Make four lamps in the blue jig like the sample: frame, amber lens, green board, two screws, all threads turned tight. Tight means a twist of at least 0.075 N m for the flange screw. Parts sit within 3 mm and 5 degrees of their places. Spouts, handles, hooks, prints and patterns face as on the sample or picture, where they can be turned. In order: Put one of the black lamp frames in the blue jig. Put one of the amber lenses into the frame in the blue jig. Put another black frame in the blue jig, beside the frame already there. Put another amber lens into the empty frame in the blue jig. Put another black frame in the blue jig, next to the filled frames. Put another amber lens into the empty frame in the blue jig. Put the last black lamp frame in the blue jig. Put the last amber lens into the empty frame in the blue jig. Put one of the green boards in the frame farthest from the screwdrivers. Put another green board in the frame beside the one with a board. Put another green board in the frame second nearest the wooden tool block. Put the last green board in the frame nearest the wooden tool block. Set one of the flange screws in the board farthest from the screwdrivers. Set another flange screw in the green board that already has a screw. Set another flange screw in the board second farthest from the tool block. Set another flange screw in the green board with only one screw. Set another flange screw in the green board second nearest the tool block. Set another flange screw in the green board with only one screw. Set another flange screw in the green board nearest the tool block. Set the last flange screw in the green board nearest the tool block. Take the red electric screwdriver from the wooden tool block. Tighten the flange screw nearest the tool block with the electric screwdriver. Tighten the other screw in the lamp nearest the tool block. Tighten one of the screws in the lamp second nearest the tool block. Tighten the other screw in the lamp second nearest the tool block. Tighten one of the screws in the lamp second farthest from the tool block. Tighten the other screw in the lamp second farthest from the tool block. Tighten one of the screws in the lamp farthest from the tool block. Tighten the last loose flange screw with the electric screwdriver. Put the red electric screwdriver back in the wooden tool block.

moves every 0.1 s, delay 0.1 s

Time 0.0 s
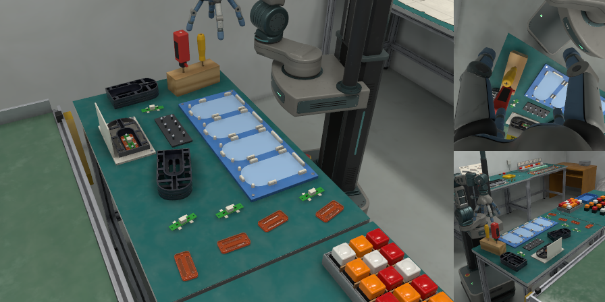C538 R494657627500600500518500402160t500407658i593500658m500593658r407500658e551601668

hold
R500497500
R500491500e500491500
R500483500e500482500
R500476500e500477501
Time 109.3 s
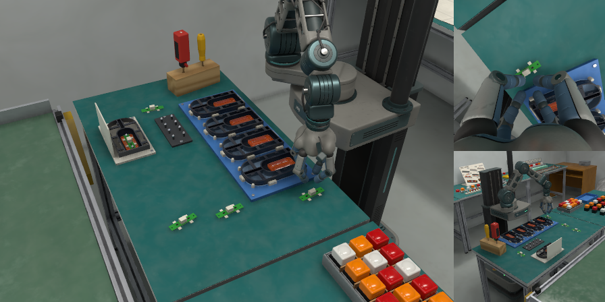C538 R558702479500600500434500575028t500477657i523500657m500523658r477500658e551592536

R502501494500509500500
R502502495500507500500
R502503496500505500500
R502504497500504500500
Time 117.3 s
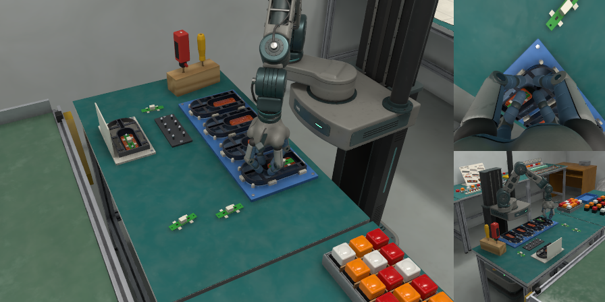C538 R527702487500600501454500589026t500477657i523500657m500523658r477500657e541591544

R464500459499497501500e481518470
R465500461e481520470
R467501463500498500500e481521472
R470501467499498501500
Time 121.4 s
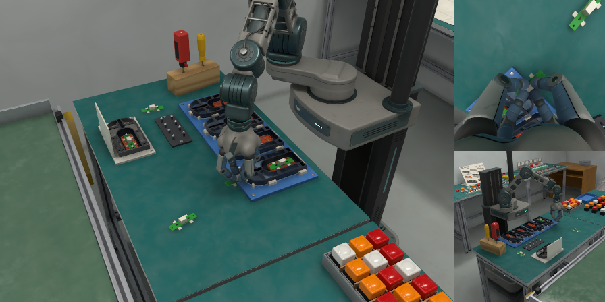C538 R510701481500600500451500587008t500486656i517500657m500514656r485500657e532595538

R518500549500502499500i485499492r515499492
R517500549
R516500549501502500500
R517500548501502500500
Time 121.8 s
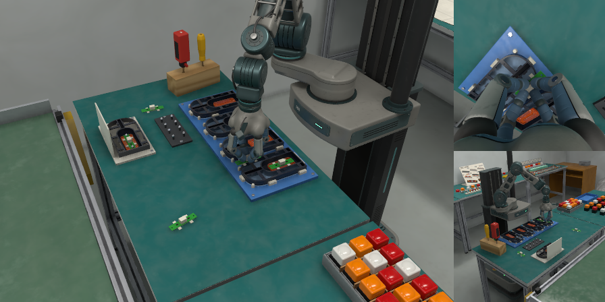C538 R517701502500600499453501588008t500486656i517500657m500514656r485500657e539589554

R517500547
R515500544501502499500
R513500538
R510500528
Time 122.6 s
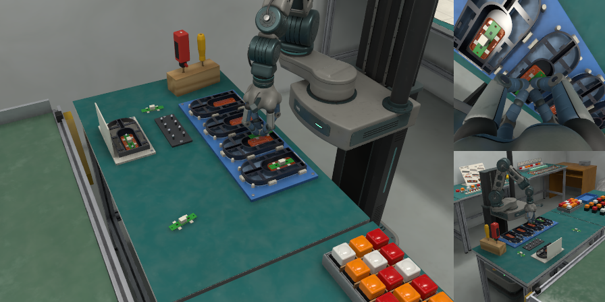C538 R528701531500600500456500590008t500486656i517500657m500514656r485500657e550582574

R499501500
hold
hold
hold
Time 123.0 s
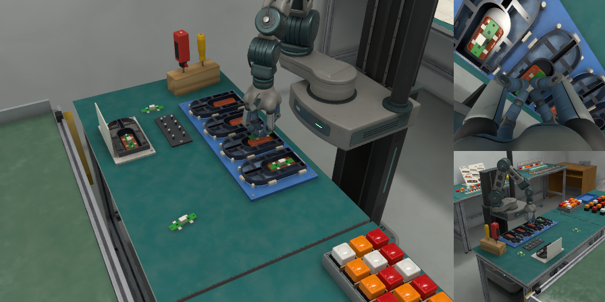C538 R528702531500600500457500590008t500486655i517500657m500514656r485500657e550582573

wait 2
R500502500500499500500
R501505500
R501510500500499500500t500504499i485499492m501491496r516499491
R500514500i485499492m501491496r516499491
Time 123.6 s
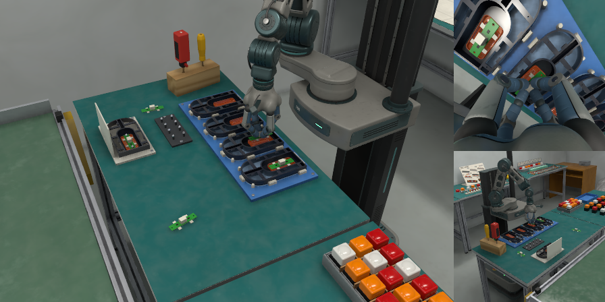C538 R528704531500600500456500590008t500486655i517500657m500514656r485500657e549583573

R500512501t500504498i485499492m501491496r516499491
R500507501i485499492r516499491
R500503500i485499492r516499491
Ri485499492m501491495r517499491
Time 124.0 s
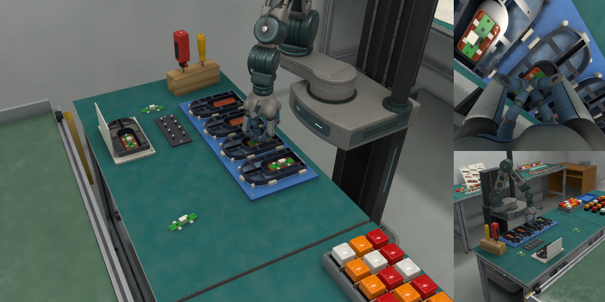C538 R528708531500600500456500590009t500486656i517500657m500514656r485500657e547584569

Ri485499492m501491495r516499491
Ri485498492m501491495r516498491
Rt500503499i488499494m501494497r513499493
Rt500501499i496500498m500498499r504500498
Rt500499500i501500500m500501500r499500500
R500499500t500497500i503500500m500503500r497500500
hold
R500499500t500498500
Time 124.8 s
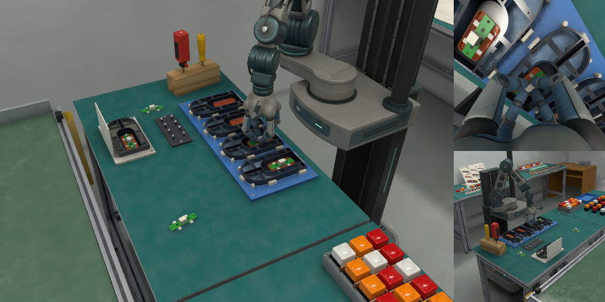C538 R528708531500600500456500590013t500484656i519500657m500516656r483500657e547584569

R500498500m500502500r498500500
Rt500498501m500503501r497500500
Rt500497501i501500500m500503501
Rm500503501
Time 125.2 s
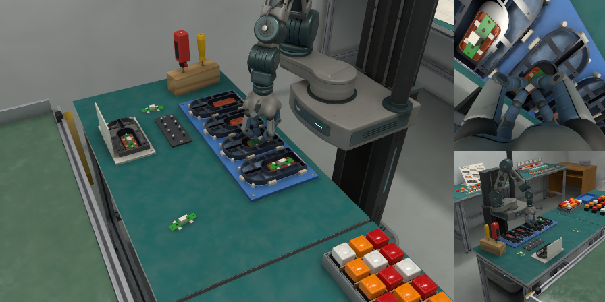C538 R528707531500600500456500590017t500482656i520500657m500518657r480500657e548584570

Rt500498501
Rt500498501
R500496500t500497501m500503501
R500492500t500495501i502500500m500506501r498500500
R499489498m500504501
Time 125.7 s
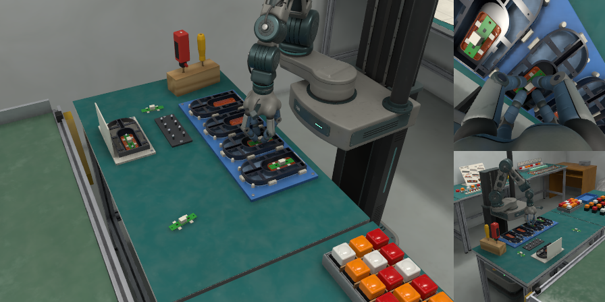C538 R528706531500600500456500590022t500479657i521500657m500520657r479500657e548584570

R496487494t500499500m500502500
R490491486500499500500
R485497477500498500500
R479500469500497500500e485510477
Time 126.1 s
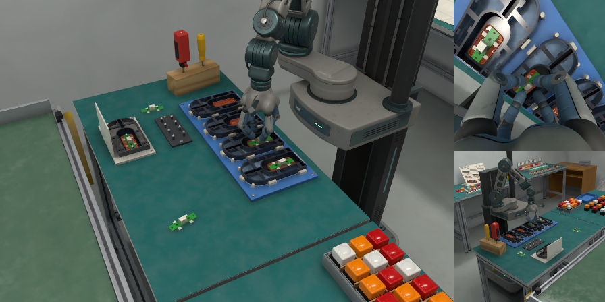C538 R525702527500600500455500589027t500477657i522500657m500523657r477500657e548583571

R474500462500497500500e483514473
R472500459500497500500e479514469
R471500457500497500500
R470500456500497501500
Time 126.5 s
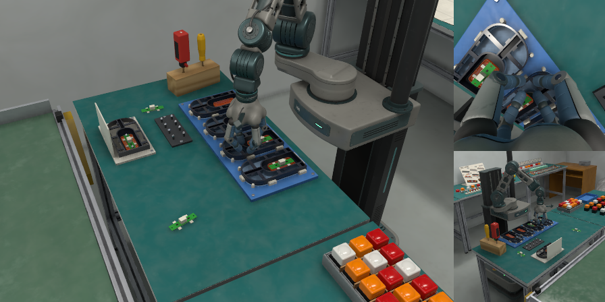C538 R514702511501600500451500587027t500477657i523500657m500523657r477500657e540588560

R471500457499497501500
R471500458499497501500
R471500458
R471500457500497500500
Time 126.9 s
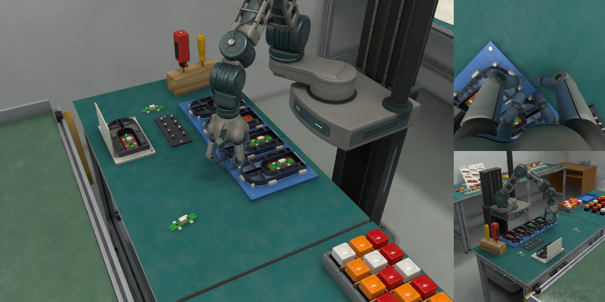C538 R501702493500600500447500585027t500477657i523500657m500523657r477500657e530594546

R471500457500497500500
R471500457499497501500
R471500457499497501500e482523467
R471500457499497501500e482525466
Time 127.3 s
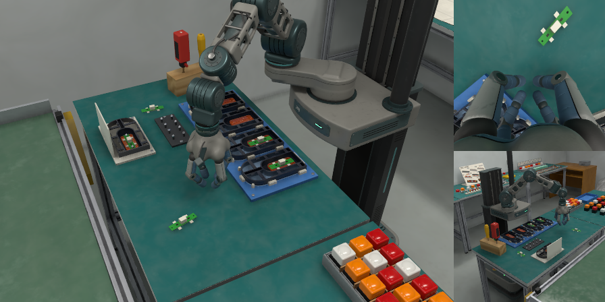C538 R488702474500600500444500583027t500477657i523500657m500523657r477500657e521602531

R471501458499497501500e483525466
R474500461499497501500
R477500466500498501500
R483502475500498501500
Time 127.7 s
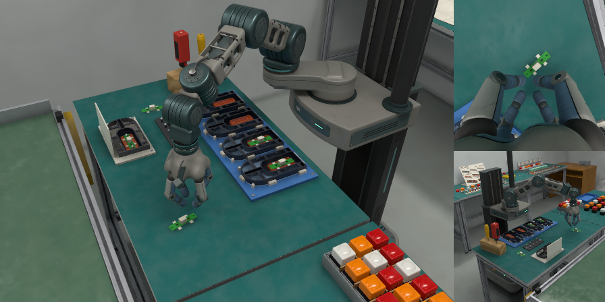C538 R476702457500600500440500580027t500477657i523500657m500523657r477500657e514612517

R489505484
R494505493
R498505497
hold
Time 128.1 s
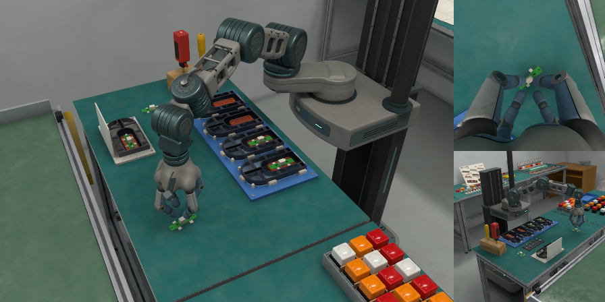C538 R472704451500600500439500579027t500477657i523500657m500523657r477500657e511618509

hold
R500500500
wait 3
R500501501
R500504501
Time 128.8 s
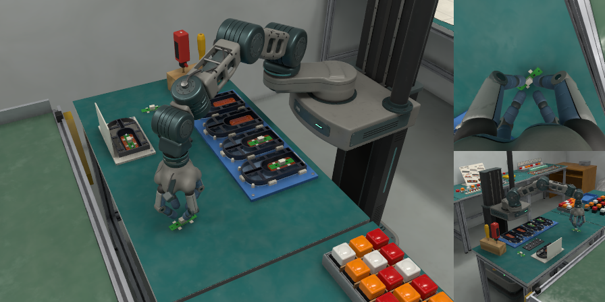C538 R472705451500600500439500579027t500477657i523500657m500523657r477500657e511619509

R500509501
R500513501
R500514501
R501514501t500506500i495500500m500494500r505500500
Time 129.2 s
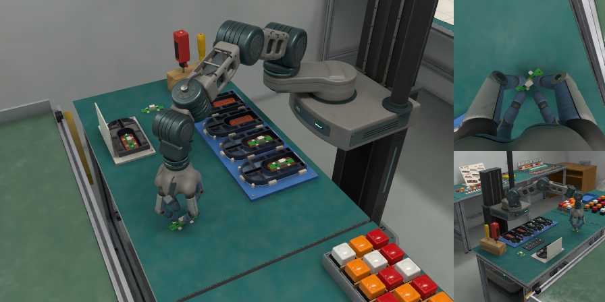C538 R472708451500600500439500579027t500477657i523500657m500523657r477500657e510620508

R500510500t500501499i499500499m500498499r502500499
R500506500t500504498i493500497m500492497r507500497
Rt500505500i496500500m500495500r504500500
Rt500503501i498500501m500497501r502500501
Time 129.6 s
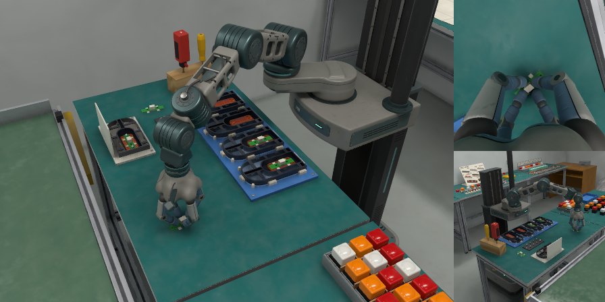C538 R472712452500600500439500579020t500480656i520500656m500519657r481500656e510622508

Rt500502501i504500502m500498502r496500502
Ri501500500m500501500r499500500
Rt500504498i494500497m500494497r506500497
Rt500508496i487500494m500489493r513500494
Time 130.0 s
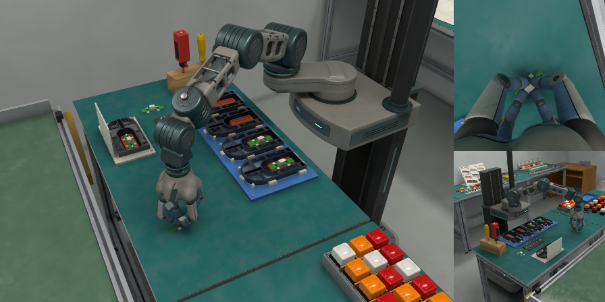C538 R472713452500600500439500579013t500484657i519500657m500516657r481500657e510622508

Rt500509495i485500493m500486492r515500493
Rm500488494
R500499500
R500496500t500507497
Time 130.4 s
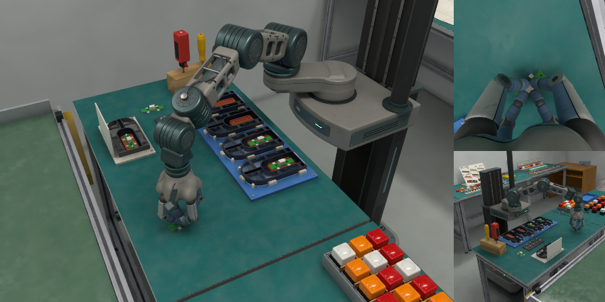C538 R472713452500600500439500579008t500486656i516500656m500513656r484500656e510622508

R500491501
R501481503
R503474508500501499500e503487513
R507476518
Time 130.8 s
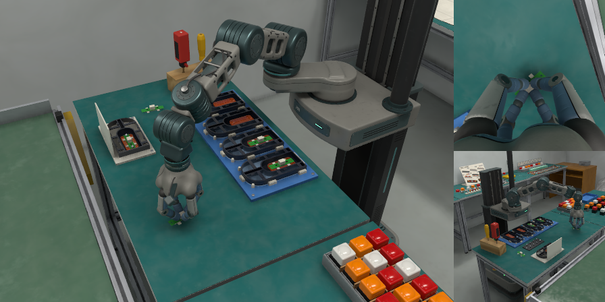C538 R472707452500600500439500579008t500486656i516500656m500513656r484500656e510619509

R511482529500502500500
R515490539500502500500
R518496547500502500500
R518500550500503499500
